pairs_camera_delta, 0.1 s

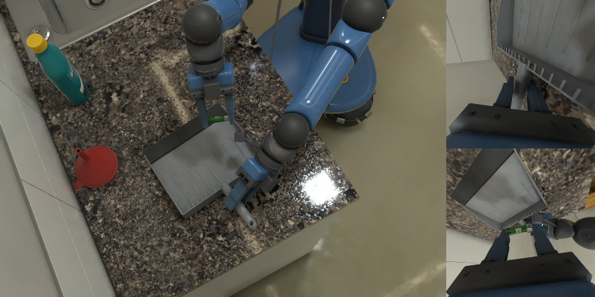R -11 -67 1006, 14 79 60, 99 -14 -4, 49. L 29 127 1067, -55 75 37, 58 2 81, 30. Camera 1090, -9 -34 -94

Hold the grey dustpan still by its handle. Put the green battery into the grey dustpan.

R: position x=-41 y=+33 z=-4 rotation rx=+1.6 ry=+1.8 rz=+5.9 grip=-10 | L: position x=+0 y=+0 z=+0 rotation rx=+0.1 ry=+0.2 rz=-0.1 grip=-30
